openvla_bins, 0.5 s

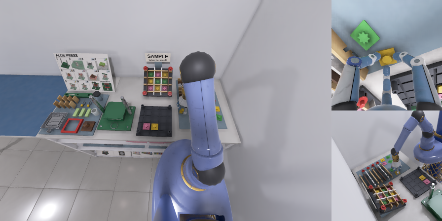R 134 -9 839, 1 54 84, -83 47 -30, 33, tips 0 -25 147, 21 13 147, -21 12 146. Base. Head 1 57. Camera 735, 0 -54 -84

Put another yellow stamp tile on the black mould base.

128 131 132 128 128 128 44 128 132 128 125 125 128 131 126 128 128 128 128 128 128
